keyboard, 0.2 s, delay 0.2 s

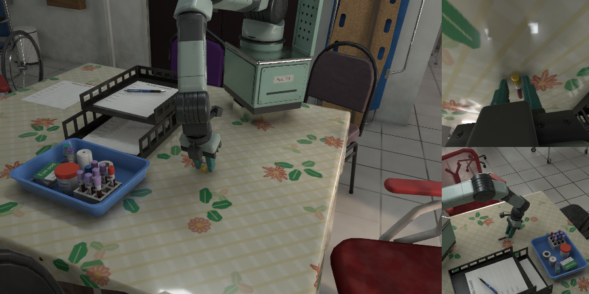R -16 545 845, 14 92 36, -93 0 36, 28. Camera 1316, 2 50 87, 100 -5 0

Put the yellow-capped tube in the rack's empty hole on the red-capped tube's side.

> a2 f1 s4 i5 l2
